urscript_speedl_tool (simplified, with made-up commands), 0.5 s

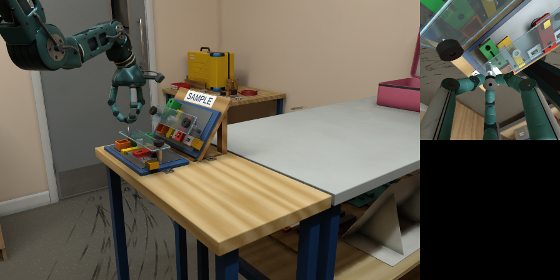R -244 247 1049, -6 99 -9, -53 -11 -84, 22, tips 0 -19 152, 17 10 152, -16 9 152. Base. Camera 1192, 0 29 96, 100 1 0

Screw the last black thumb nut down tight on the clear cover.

speedl(in_tool([0.000, 0.000, 0.000, 0.00, 0.00, 0.00]), a=5)
rq_move(243)
set_thumb([0.000, 0.000, 0.000])
set_index([0.000, 0.000, 0.000])
set_middle([-0.002, 0.002, 0.000])
set_base([-0.002, 0.000, -0.001])
